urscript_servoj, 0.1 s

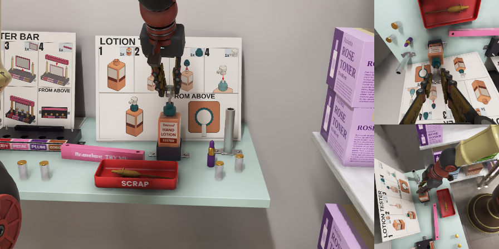R joints 7 13 24 91 8 20 -13, 743 -71 198, 51 -1 -86, 2 100 -1, 24. Torso joints 267. Camera -195 -224 487, 92 10 -38, 12 -99 2
servoj([0.1192, 0.2355, 0.4219, 1.5951, 0.1414, 0.3493, -0.2228])
rq_move(210)
set_torso([0.267])

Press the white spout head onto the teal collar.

servoj([0.1196, 0.2436, 0.4302, 1.5947, 0.1488, 0.3328, -0.2307])
rq_move(255)
